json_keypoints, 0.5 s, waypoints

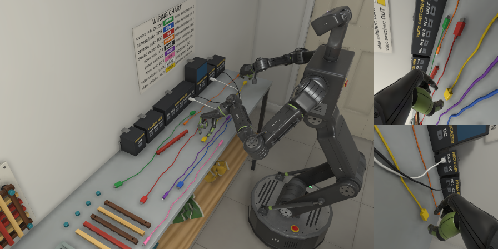R 505 -287 881, 7 -60 -80, 99 13 -1, 15, tips 15 25 124, 15 68 125, 6 43 74, -10 40 66, -21 39 60. L 471 349 884, -1 60 -80, -100 -1 0, 16, tips 15 -25 125, 15 -68 125, 6 -44 75, -10 -40 66, -21 -39 60. Base. Camera -97 1438 1911, 41 -67 -62, -86 -52 -1
{"right": {"points": [496.6, -215.0, 976.3, 487.7, -289.4, 880.9, 522.7, -284.7, 880.6], "thumb": [15.2, 25.5, 124.2], "index": [15.0, 68.1, 125.3], "middle": [6.3, 43.3, 74.0], "ring": [-9.8, 40.1, 66.3], "little": [-21.1, 38.7, 59.9]}, "left": {"points": [472.2, 276.8, 980.2, 453.4, 348.8, 884.3, 489.4, 349.1, 884.2], "thumb": [15.3, -25.0, 124.7], "index": [15.4, -68.0, 125.4], "middle": [6.5, -43.9, 74.6], "ring": [-9.7, -40.0, 66.2], "little": [-21.1, -38.7, 59.8]}, "base": [0.0, 0.0, 0.000]}

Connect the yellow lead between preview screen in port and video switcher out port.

{"right": {"points": [506.3, -195.3, 938.9, 492.4, -278.6, 851.8, 527.9, -276.7, 851.6], "thumb": [15.3, 25.3, 124.3], "index": [15.5, 68.0, 125.3], "middle": [6.2, 43.2, 73.9], "ring": [-9.8, 40.2, 65.9], "little": [-20.8, 38.6, 60.0]}, "left": {"points": [476.5, 265.6, 938.5, 453.4, 345.6, 850.2, 489.2, 347.9, 850.3], "thumb": [15.4, -26.0, 124.6], "index": [15.3, -68.2, 125.4], "middle": [6.4, -43.5, 74.2], "ring": [-9.7, -40.1, 65.9], "little": [-21.3, -39.2, 59.5]}}
